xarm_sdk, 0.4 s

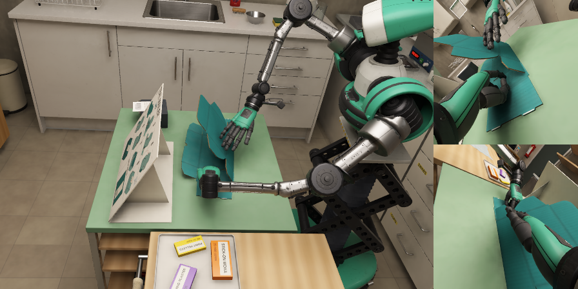R 460 15 863, 4 11 -99, 51 85 12, 28, tips 55 104 74, 27 142 100, 4 153 102, -17 142 101, -41 123 85. L 560 203 792, 2 -29 -96, -3 96 -29, 0, tips 33 -78 95, 28 -110 121, 5 -40 64, -10 -38 58, -22 -38 55. Base. Camera 572 1133 1683, -1 -80 -60, -99 -5 9
right.set_servo_cartesian([460.4, 15.3, 863.1, 173.4, -1.4, 149.5])
right.set_gripper_position(252)
right.move_thumb(55.4, 103.9, 74.2)
right.move_index(26.9, 141.6, 99.5)
right.move_middle(4.3, 153.1, 101.9)
right.move_ring(-16.8, 142.5, 100.8)
right.move_little(-41.0, 122.9, 84.7)
left.set_servo_cartesian([560.3, 202.7, 792.2, -163.1, 0.7, -178.1])
left.set_gripper_position(0)
left.move_thumb(33.0, -78.2, 94.6)
left.move_index(28.2, -110.1, 121.3)
left.move_middle(5.5, -39.9, 64.3)
left.move_ring(-10.1, -37.6, 58.4)
left.move_little(-22.1, -37.9, 54.9)
base.move(0.0, 0.0, 0.0)

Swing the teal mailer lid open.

right.set_servo_cartesian([476.7, 14.5, 855.1, 175.4, -1.5, 149.5])
right.set_gripper_position(249)
right.move_thumb(55.4, 104.0, 74.1)
right.move_index(26.4, 144.4, 95.8)
right.move_middle(4.3, 153.4, 102.3)
right.move_ring(-18.7, 145.6, 96.6)
right.move_little(-40.1, 124.2, 84.0)
left.set_servo_cartesian([558.8, 205.1, 782.2, -164.8, 0.3, -178.1])
left.move_thumb(33.5, -78.8, 94.3)
left.move_index(27.6, -91.8, 126.1)
left.move_middle(5.5, -39.9, 64.2)
left.move_ring(-10.1, -37.7, 58.2)
left.move_little(-21.9, -38.0, 54.6)
base.move(0.0, -0.1, 0.0)
